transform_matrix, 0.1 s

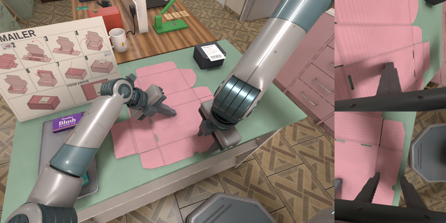R 427 3 40, 9 -3 -100, -97 22 -9, 56. L 601 19 16, -16 -66 -74, -17 -72 68, 0. Base. Camera 305 245 552, 48 -32 -82, -56 -83 0
right matrix: -0.217 -0.972 0.085 0.427 -0.976 0.216 -0.029 0.003 0.010 -0.089 -0.996 0.040; gripper: 0.056
left matrix: 0.972 -0.172 -0.160 0.601 -0.235 -0.717 -0.656 0.019 -0.002 0.675 -0.738 0.016; gripper: 0.000
base: 0.000 0.000 0.000

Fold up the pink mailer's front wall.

right matrix: -0.229 -0.970 0.083 0.428 -0.973 0.228 -0.020 0.007 0.000 -0.085 -0.996 0.039
left matrix: 0.974 -0.172 -0.147 0.605 -0.226 -0.735 -0.639 0.017 0.001 0.656 -0.755 -0.001
